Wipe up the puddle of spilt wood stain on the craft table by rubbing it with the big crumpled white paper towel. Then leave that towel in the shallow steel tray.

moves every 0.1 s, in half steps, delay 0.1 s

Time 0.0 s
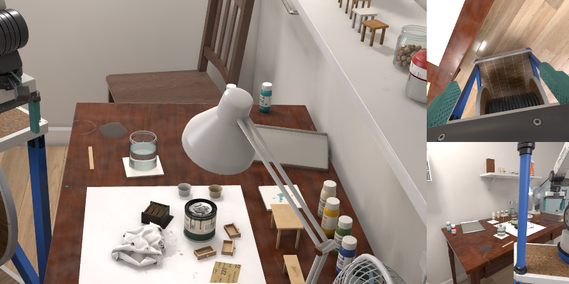C529 R405676552500600500437500423110

hold
R509502498
R523508499500500500492
R544516499
R566522497500500500494
R581526495
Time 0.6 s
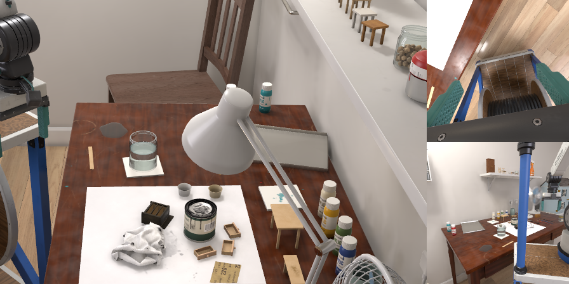C529 R413678552500600500437500423095

R587530495500500500493
R587534495
R587538495501500498494
R587540495
R585540496501500498493
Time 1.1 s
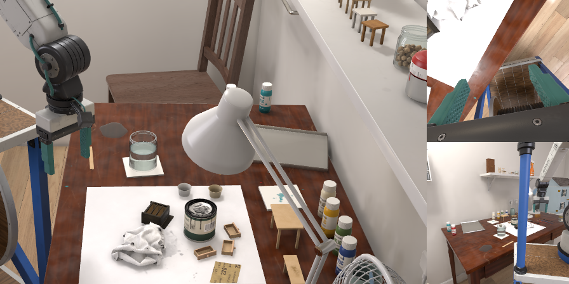C529 R439689550500600500437500423083

R585542496
R585546496500500500495
R579548494
R572546496501500498497
R559538497
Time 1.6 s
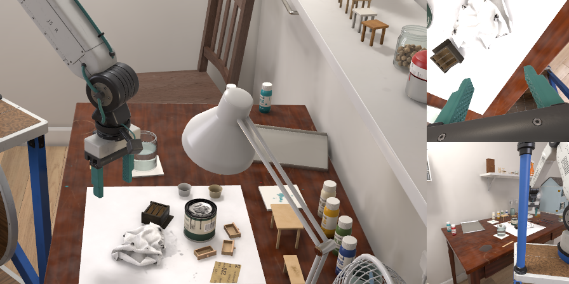C529 R461701549499600500437500423068

R540528497
R523516499
hold
hold
hold
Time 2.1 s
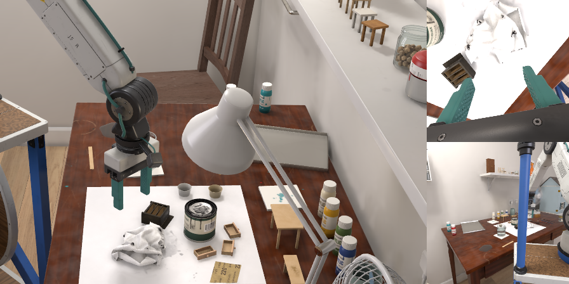C529 R467705549500600501437500423068

R501502498
R509512492
R515528486
R521550479
R524566476
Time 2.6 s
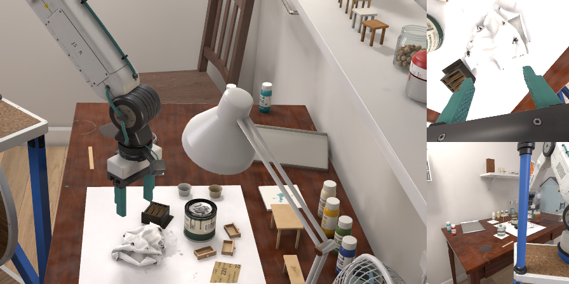C529 R470712546500600501437500423068

R520566481
R512556487498500499500
R504544495
R501532498
R500516500
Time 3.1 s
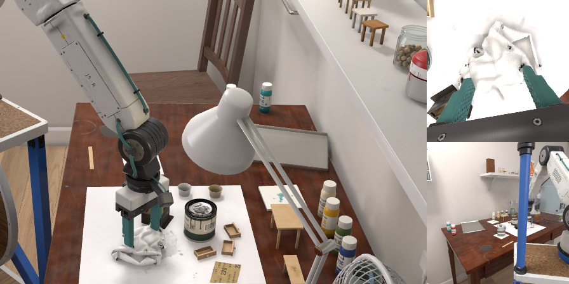C529 R473726543500600500437500423068

hold
hold
R500500500500500500490
R500500500500500500490
R500500500500500500490
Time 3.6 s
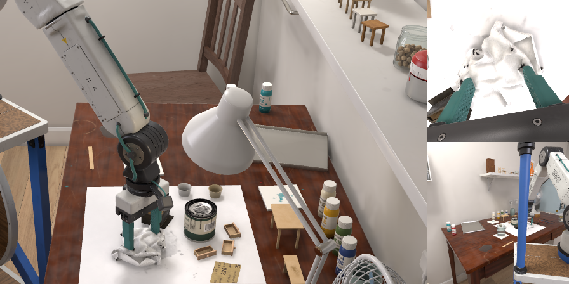C529 R474727543500600500437500423068

hold
hold
R500498500500500500490
R500498500500500500490
R500500500500500500490
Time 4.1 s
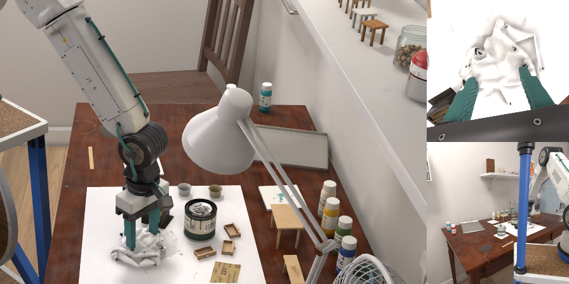C529 R474727543500600500437500423058

hold
hold
hold
hold
R498500499500500500490
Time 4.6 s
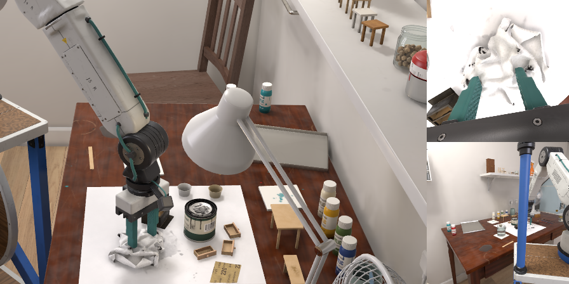C529 R474727543500600500437500423048

R498500499500500500490
R500498500500500500490
R500498500500500500490
R500500500500500500490
R500500500500500500490
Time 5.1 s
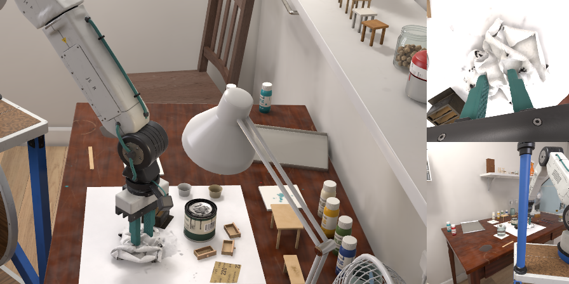C529 R473727543500600500437500423018

R500500500500500500491
R500500500500500500491
R500500500500500500495
hold
hold
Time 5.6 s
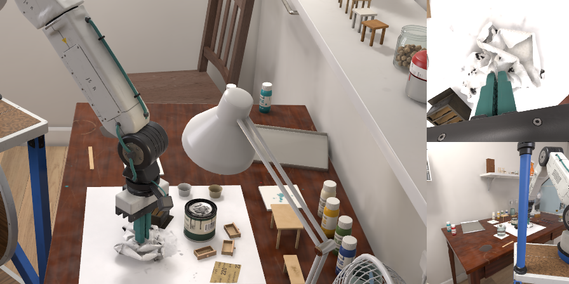C529 R473727543500600500437500423003

hold
hold
R500484500
R499466502
R499444502
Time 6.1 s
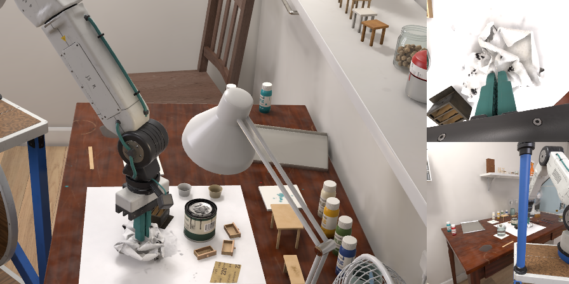C529 R473723543500600500437500423003

R499428504
R496414513
R494414527
R491422539
R489436545
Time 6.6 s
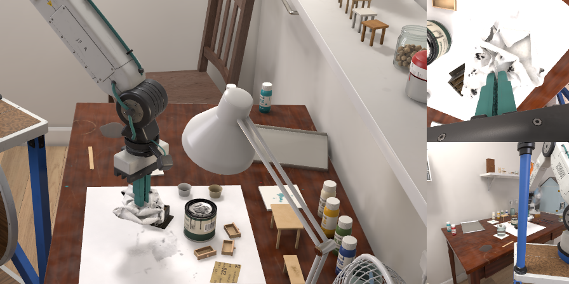C529 R472701548500600500437500423003

R491454539
R493472529
R495488515
hold
hold
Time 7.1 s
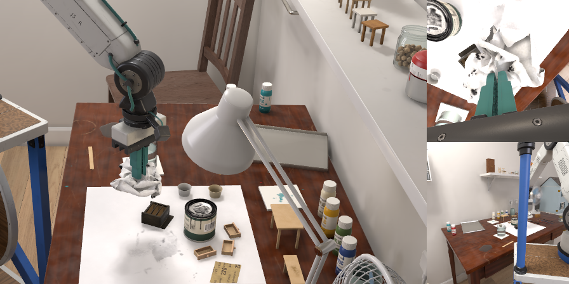C529 R470694555500600500437500423003

hold
R497498518
R490498541
R482500568
R478500587
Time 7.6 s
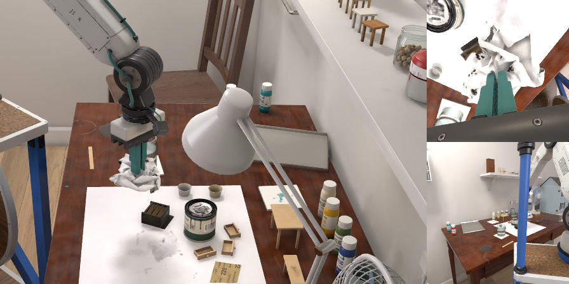C529 R468694563500600500437500423003

R475498599
R474500603
R473500605
R474500603
R474500603
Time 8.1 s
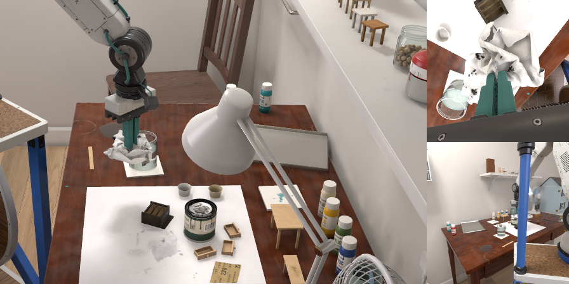C529 R461694592500600499437500423003

R475500605
R475500605
R474500603
R474498603
R473500605
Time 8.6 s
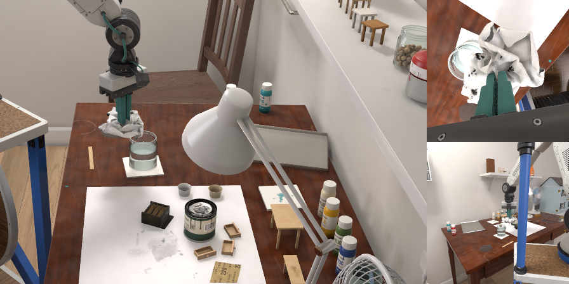C529 R454694620500600499437500423003

R475500605
R475500605
R475500605
R476506603
R477520599
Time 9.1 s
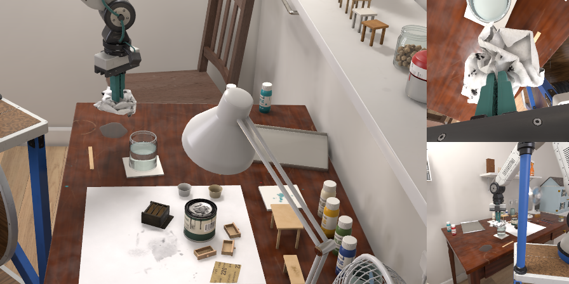C529 R446695649500600499437500423003

R477536593
R480560580
R486582562
R493596538
R497600518
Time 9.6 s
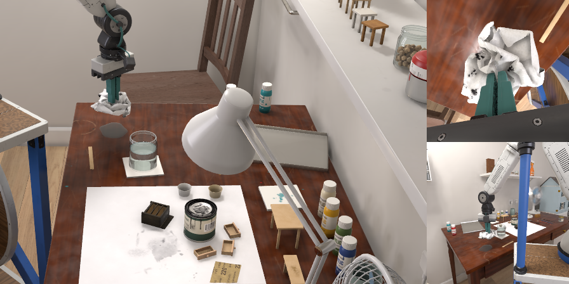C529 R441713669500600500437499423003

R498590506
R499570502
R500550500
R500534500
R500518500
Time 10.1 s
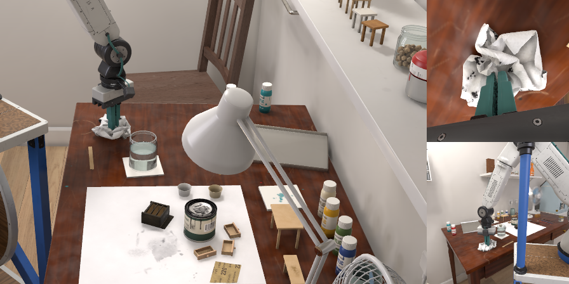C529 R441730670500600500437500423003

hold
hold
hold
R502500501
R519502506
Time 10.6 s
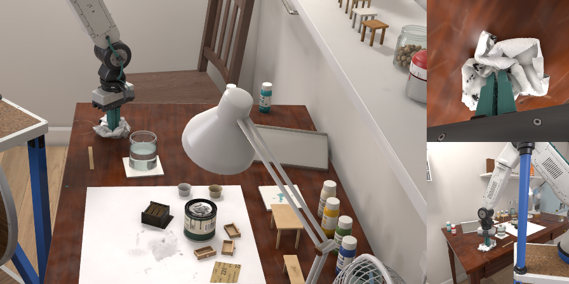C529 R441731670500600500437500423003

R531502515
R501502532
R459500540
R436500512
R436502470
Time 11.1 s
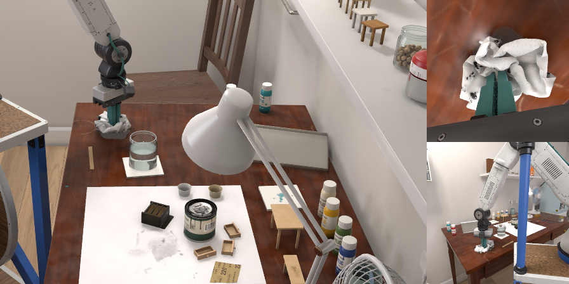C529 R437732675500600500437500423003

R473502442
R518502439
R555502475
R568502522
R536502567
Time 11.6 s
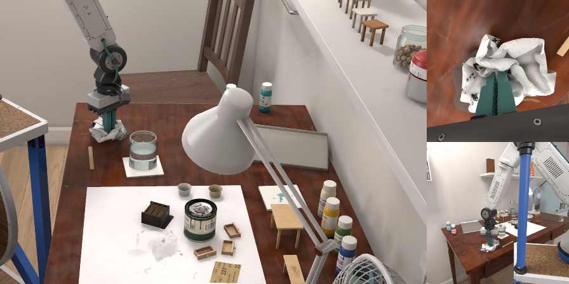C529 R441732667500600500437500423003

R490500589
R444502563
R419502513
R442500458
R489502426
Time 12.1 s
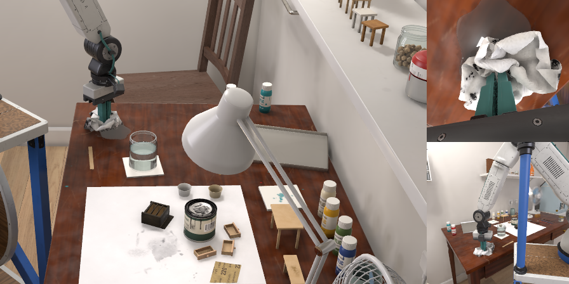C529 R431732676501600500437500423003

R546502443
R583502481
R577502535
R546502576
R489502578
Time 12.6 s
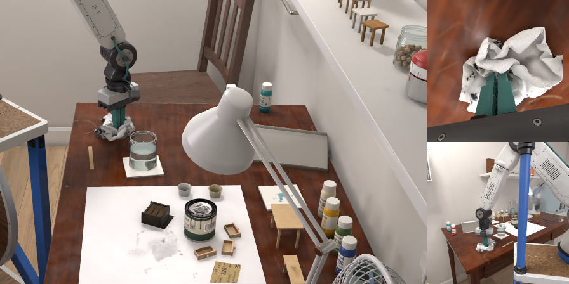C529 R446732677499600500437499423003

R442502549
R431502492
R451502440
R505502420
R558502432
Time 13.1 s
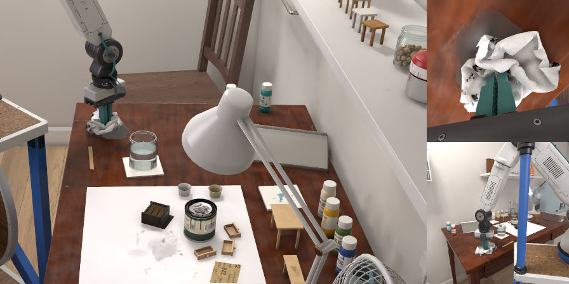C529 R436732672500600501437501423003

R583502481
R578502533
R528502567
R473502569
R432502526
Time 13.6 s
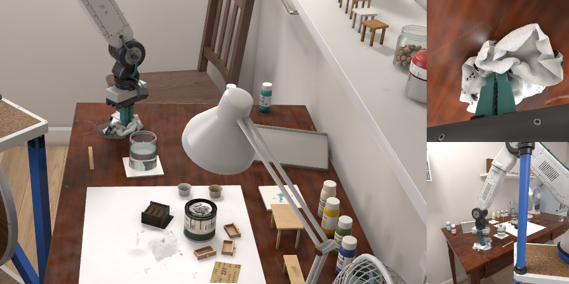C529 R447732680500600500437500423003

R422500468
R458502425
R508502409
R554502443
R578502492
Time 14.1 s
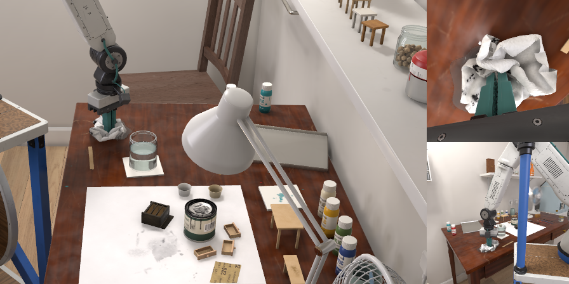C529 R442732665500600501437501423003

R552502543
R507502575
R450502562
R412502522
R420502466
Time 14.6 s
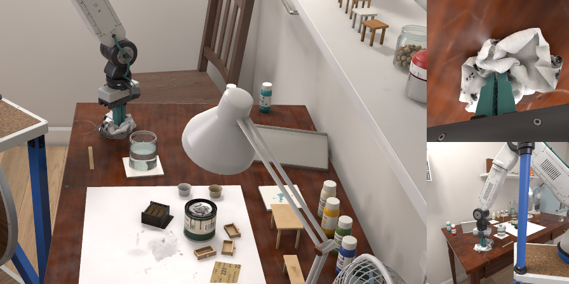C529 R439732676501600500437500423003

R456502424
R513502427
R559502457
R568502516
R547502566
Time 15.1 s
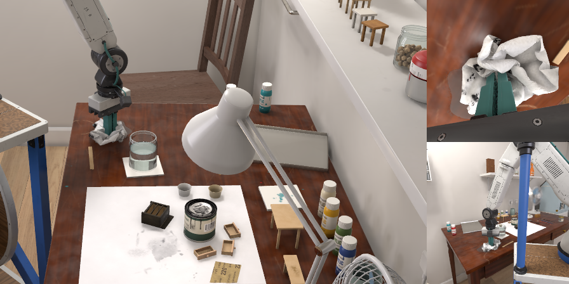C529 R443732665499600500437500423003

R491502585
R447502574
R453502545
R481502515
hold
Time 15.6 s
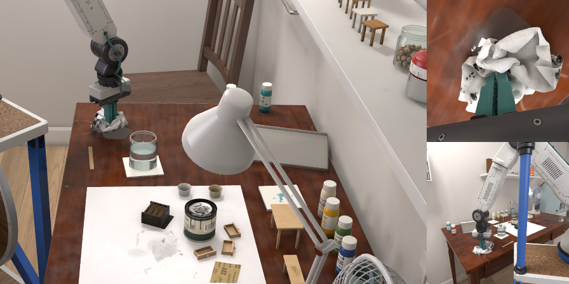C529 R438732679500600500437500423003

hold
R505502497
R536502471
R559502440
R528500419
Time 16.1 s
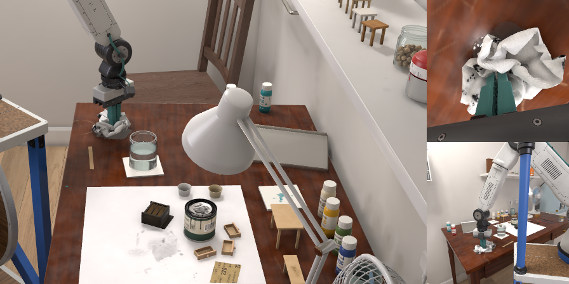C529 R444732673499600500437500423003

R478502418
R441502461
R430500517
R465502563
R515502582
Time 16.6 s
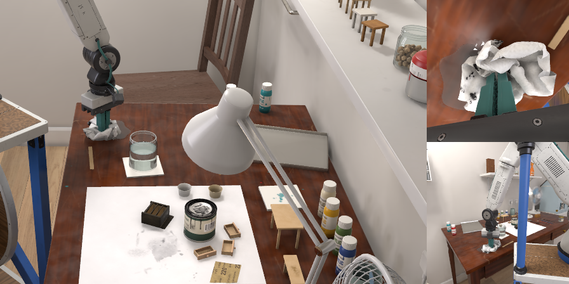C529 R434732670500600500437500423003

R565502555
R591502508
R570502454
R523502423
R466500440
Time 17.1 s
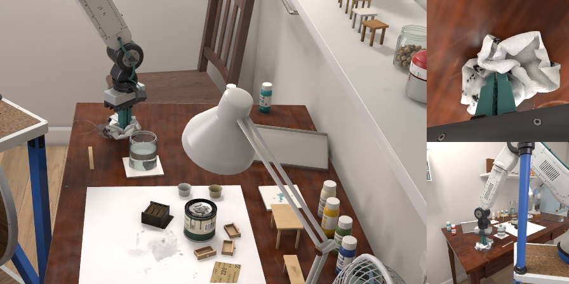C529 R449732668500600501437500423003

R427502480
R432502538
R465502582
R521502583
R566502557
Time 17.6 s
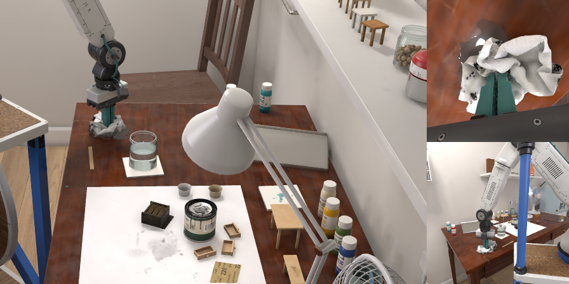C529 R439732678500600499437500423003

R575502499
R553502449
R498502430
R442500443
R416502494
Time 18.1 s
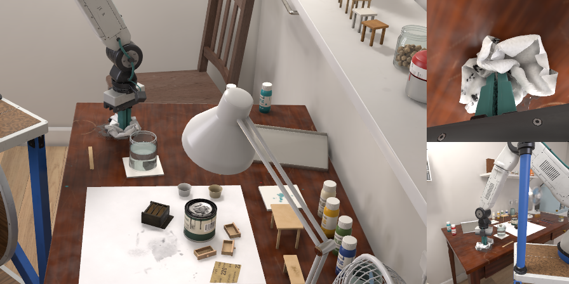C529 R444732669500600501437501423003

R421502548
R469502576
R523502578
R561502535
R571502479
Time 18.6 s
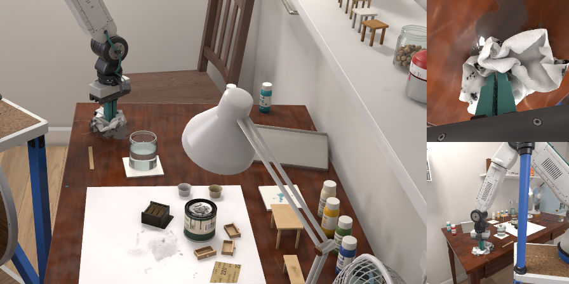C529 R441732683500600499437499422003

R534502433
R484502414
R434502443
R411502492
R436502541
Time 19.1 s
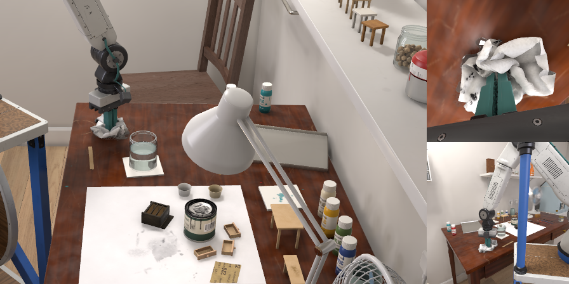C529 R434732670501600500437501423003

R481502572
R539502558
R576502516
R571502458
R537502417
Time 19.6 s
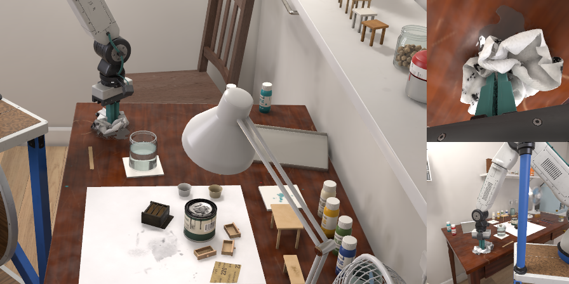C529 R443732676499600500437500423003

R481502417
R435502445
R428502504
R451502554
R506502571
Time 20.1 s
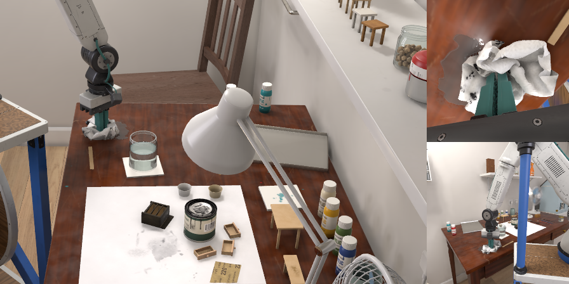C529 R432732670500600500437500423003

R560502557
R586502507
R581502453
R531502424
R479502423
